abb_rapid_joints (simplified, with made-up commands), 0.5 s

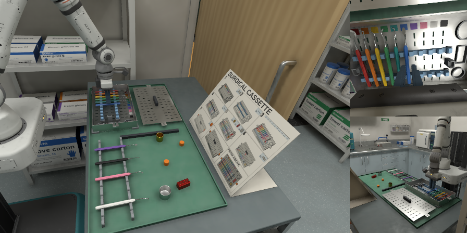R joints -27 27 125 0 28 27, 436 192 51, 0 0 -100, 0 -100 0, 13. Torso joints 533. Base. Camera 436 -720 640, 29 75 -60, 95 -29 10
MoveAbsJ [-27.0,26.7,125.1,-0.1,28.1,26.9], v10, fine, tool0;
g_MoveTo 13.5;
Set_torso [532.7];
Set_base [0.0,0.0,0.0];

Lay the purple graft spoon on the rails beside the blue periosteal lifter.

MoveAbsJ [-14.2,19.4,130.9,-0.1,29.7,14.0], v300, fine, tool0;
g_MoveTo 21.5;
